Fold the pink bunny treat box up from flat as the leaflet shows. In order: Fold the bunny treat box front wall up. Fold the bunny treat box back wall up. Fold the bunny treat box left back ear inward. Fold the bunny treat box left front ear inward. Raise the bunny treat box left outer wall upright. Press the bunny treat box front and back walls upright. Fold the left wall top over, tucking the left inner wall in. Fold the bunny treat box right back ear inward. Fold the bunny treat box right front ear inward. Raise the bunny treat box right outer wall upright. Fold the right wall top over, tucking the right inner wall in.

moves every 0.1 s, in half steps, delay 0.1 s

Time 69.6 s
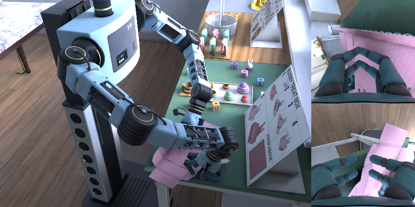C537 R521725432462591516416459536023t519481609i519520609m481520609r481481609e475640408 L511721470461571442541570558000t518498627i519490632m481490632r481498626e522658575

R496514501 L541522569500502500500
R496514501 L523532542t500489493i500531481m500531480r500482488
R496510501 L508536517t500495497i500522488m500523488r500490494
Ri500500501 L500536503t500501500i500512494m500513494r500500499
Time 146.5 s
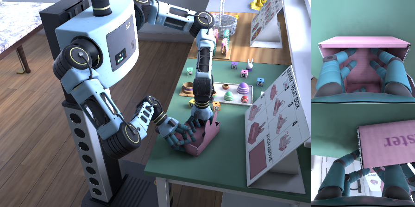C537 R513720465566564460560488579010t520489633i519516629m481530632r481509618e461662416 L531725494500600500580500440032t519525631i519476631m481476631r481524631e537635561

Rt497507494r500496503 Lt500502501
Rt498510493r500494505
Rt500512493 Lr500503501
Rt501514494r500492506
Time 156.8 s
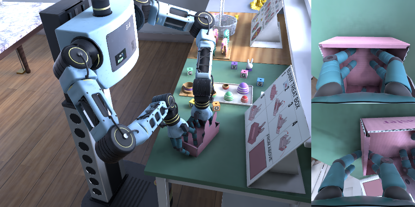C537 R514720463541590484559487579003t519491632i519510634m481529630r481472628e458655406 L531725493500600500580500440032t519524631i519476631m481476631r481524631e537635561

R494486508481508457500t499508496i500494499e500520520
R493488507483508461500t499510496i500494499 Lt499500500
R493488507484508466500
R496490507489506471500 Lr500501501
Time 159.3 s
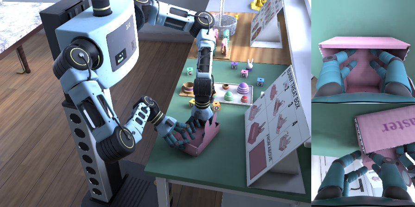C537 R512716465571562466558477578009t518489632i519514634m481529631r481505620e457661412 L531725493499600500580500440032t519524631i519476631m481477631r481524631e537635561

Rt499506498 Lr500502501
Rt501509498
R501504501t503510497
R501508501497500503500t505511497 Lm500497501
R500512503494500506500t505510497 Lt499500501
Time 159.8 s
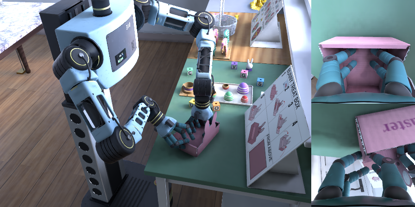C537 R512716464570562466558477578006t518492631i519514634m481529631r481507619e457661412 L531725493500600500580501440032t519525631i519476631m481477631r481524631e537635561

R503516506491500508500t504508497
R503518509490500510500t502505497
R505516509490500507500t500502497i500500499 Lm500497501r500502501
R504516507493500507500t497499498i500501499
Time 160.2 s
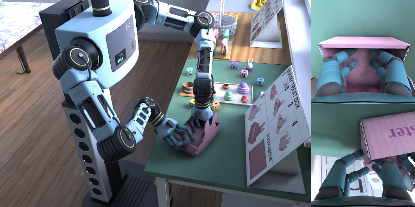C537 R512718464568563463559483579004t521495631i519515634m481529631r481507619e458662413 L531725493500600500580500440032t518524631i519476631m481476631r481524631e537635561

R503514506494500506500t495498499
R503516506t494497500
R501516504t494497502r500497504
R501516504t497497503r500496505 Li500495501
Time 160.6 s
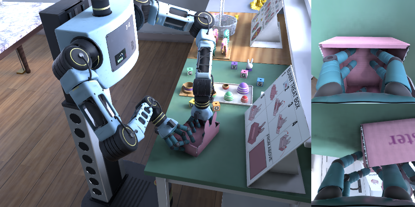C537 R512719464566563460560487579008t517492629i519516633m481529631r481509616e459663415 L531725493500600500580500440032t518524631i519476631m481476631r481524631e537635561

R500518503t501500502r500495505 Lm500496501
Rt504502500r500493506
Rt504502499r500492507
Rr500490507 Lt500501500
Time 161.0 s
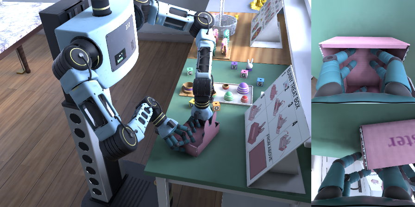C537 R512720464567563460560487579009t516491632i519516633m481529631r481511614e459663416 L531725493500600500580500440032t518524631i519476631m481476631r481524631e537635561

Rt502501499r500489508
R500516503t503502499
Rt503503499r500489508
R500514503t501503499r500492506 Lt501500500
R500504503t499501500r500498502
R499494501t499499500i500501500m500501500r500499501
R499488501t499496500i500504500m500504500r500497501
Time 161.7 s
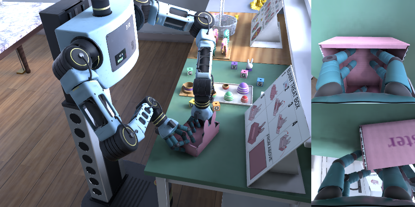C537 R513720464566564460559488579009t519491631i519516633m481529631r481510614e459663415 L531725493500600500580500440032t519524631i519476631m481476631r481524631e537635561

R500486500t499494500i500506500m500506500r500495502 L500514506
R501486501t499483499i500513498m500511500r500480510 L500484506t500501501
R501486501t500486500i500509498m500506500r500475514e509494497 L500450506i500496502r500503501
R499476501501500499500i500506498m500501500r500474513e507490493 L498418504i500498501m500498501
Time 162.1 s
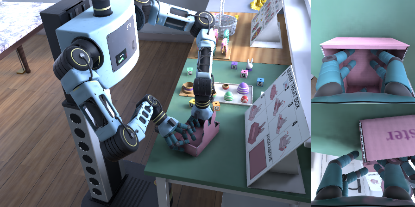C537 R513718464566564460559488580027t518480631i519524633m481536631r481500619e459663415 L531724494500600500580500440035t519524631i519473632m481474632r481525632e537635561

R496464501504500499500i500501499m500495500r500481508e505486487 L500404506t499500500i500503500m500502500r500499500
R494452497511498509500m500491500r500488504e498476472 L508408517499498501500i500504499m500503499r500498499
R497444491521494522500m500490500r500493502e494464456 L522416532496496504500t500499499
R498446480526490530500m500492500r500495502 L536432549490488512500i500502499
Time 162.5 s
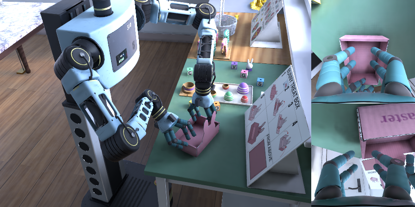C537 R512711464564568464559486579037t519474631i519527631m481532631r481478630e460661412 L532708495500600499580500440034t518525632i519474632m481475632r481525631e539628566

R495450469527488535500r500497501 L547446560485480519500
R492460457527488535500 L552456569481474524500
R491470447527488535500 L553462573477474525500
R490478440527490535500 L555466575477474525500
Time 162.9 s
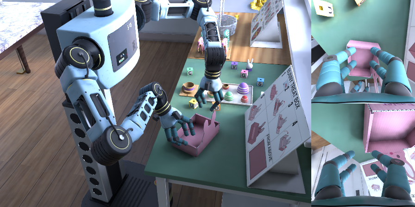C537 R511703459551584480557485581037t519474631i519527631m481527631r481474631e456652401 L540699506490599489587503450032t519524631i519476631m481476631r481524631e536623582

R490482440526490533500 L555468575477474525500
R490484443521494525500 L554472571478474524500
R491486447 L548474565480476522500
R492490463 L534482547485482517500
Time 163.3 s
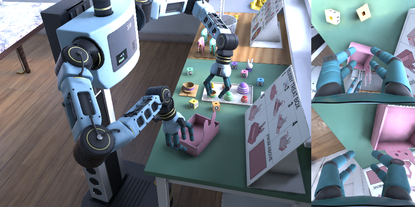C537 R510700449536593495555484582037t519474631i519527631m481526631r481474631e447642391 L550693518478594472592510463032t519524631i519476631m481476631r481524631e528621598

R495494477 L521490530493490510500
R497498489 L510496513
hold
L500500500500500500500
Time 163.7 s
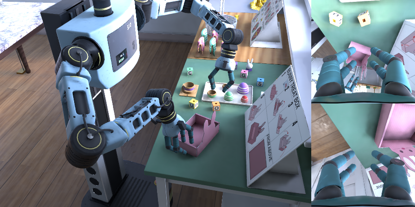C537 R509699445534594496555483582037t519474631i519527631m481526631r481474631e442639389 L553691523475591466594514468032t519524631i519476631m481476631r481524631e525621602

R497500500
hold
hold
L497498500
hold
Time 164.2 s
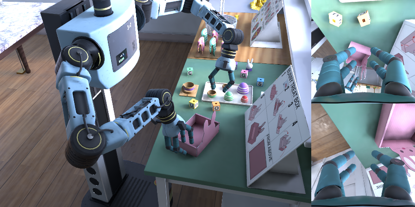C537 R509699445535594496555484582037t519474631i519527631m481526631r481474631e442639388 L553691523475591466594514468032t519524631i519476631m481476631r481524631e525621602

R497500500
hold
hold
R497500500
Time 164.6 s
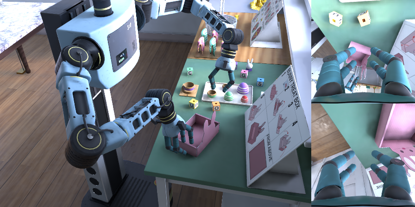C537 R509700445534594496555484582037t519474631i519527631m481526631r481474631e442639388 L553691523475591466594514468032t519524631i519476631m481476631r481524631e525621602

hold
hold
hold
hold
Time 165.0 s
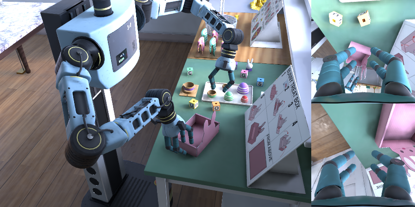C537 R509700445534594496555484582037t519474631i519527631m481526631r481474631e442639388 L553691523475591466594514468032t519524631i519476631m481476631r481524631e525621602

done
